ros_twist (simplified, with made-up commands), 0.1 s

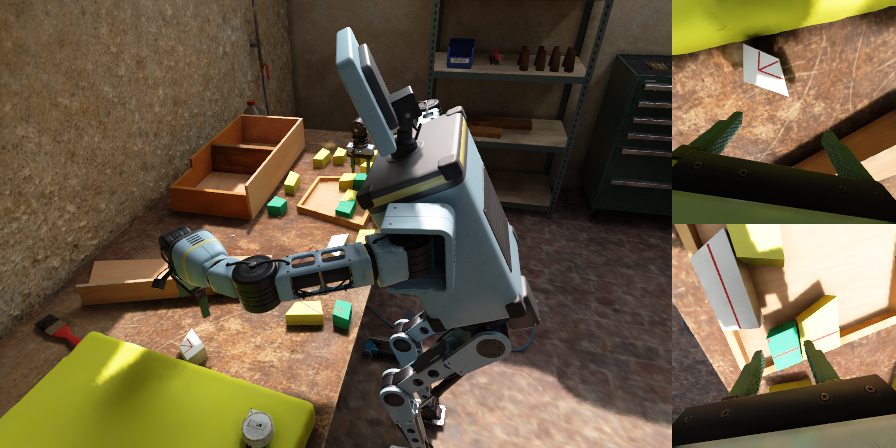R 378 -677 86, 1 -1 -100, 100 -5 1, 54. L 650 261 130, 0 1 -100, 87 -50 0, 110. Base. Camera 5 1037 1007, 23 -79 -56, -97 -25 -3

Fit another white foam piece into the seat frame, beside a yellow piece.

right_twist: {linear: {x: 0.022, y: 0.235, z: 0.006}, angular: {x: 0.00, y: -0.01, z: 0.05}}
right_gripper: {position: 0.072}
left_twist: {linear: {x: 0.000, y: 0.000, z: 0.000}, angular: {x: 0.00, y: 0.00, z: 0.00}}
left_gripper: {position: 0.110}
cmd_vel: {linear: {x: 0.000, y: 0.000}, angular: {z: 0.00}}
